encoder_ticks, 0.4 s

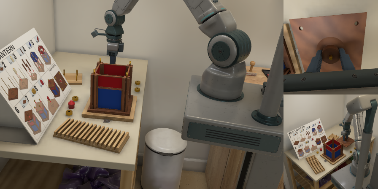R joints 31 43 4 100 -4 36 -35, 527 -248 91, 1 0 -100, 17 -99 0, 39. Torso joints 549. Base. Camera 170 1045 619, 14 -89 -44, -98 -20 8
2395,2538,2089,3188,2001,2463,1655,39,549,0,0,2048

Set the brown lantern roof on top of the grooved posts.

2359,2372,2097,3248,2015,2569,1696,0,549,0,0,2048
